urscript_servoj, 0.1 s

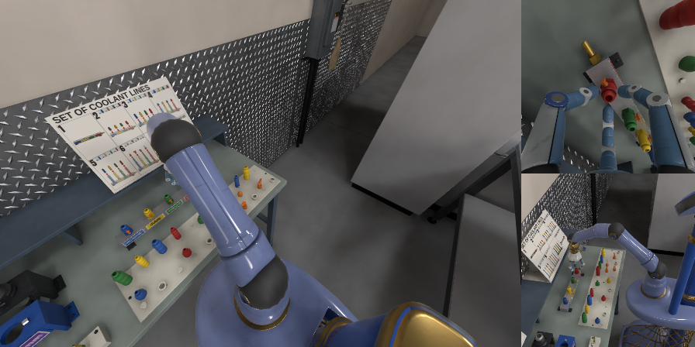R joints 8 44 -6 80 5 57 -135, 596 -111 86, 0 1 -100, -49 87 1, 33, tips 0 -24 146, 21 12 146, -21 12 146. Torso joints 532. Base. Camera -9 90 730, 43 -52 -74, -77 -64 0
servoj([0.1382, 0.7647, -0.1077, 1.3950, 0.0951, 0.9898, -2.3547])
rq_move(196)
set_thumb([0.000, -0.024, 0.146])
set_index([0.021, 0.012, 0.146])
set_middle([-0.021, 0.012, 0.146])
set_torso([0.532])
set_base([0.000, 0.000, 0.0000])

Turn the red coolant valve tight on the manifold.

servoj([0.1614, 0.7712, -0.0665, 1.4021, 0.0564, 0.9705, -2.6196])
rq_move(204)
set_thumb([0.000, -0.021, 0.146])
set_index([0.019, 0.011, 0.146])
set_middle([-0.018, 0.011, 0.146])
set_base([0.000, 0.000, -0.0002])
